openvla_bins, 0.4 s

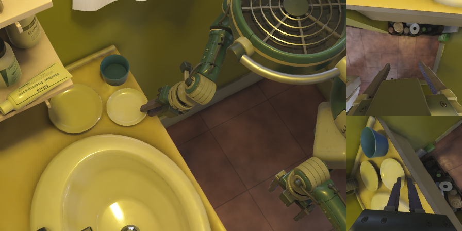R -66 -13 1451, -57 21 80, 79 41 46, 17. L 274 212 1332, -5 40 92, -63 -73 28, 80. Camera 2167, 5 -40 -92

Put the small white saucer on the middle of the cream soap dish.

128 128 128 128 128 128 0 128 128 128 128 128 128 255
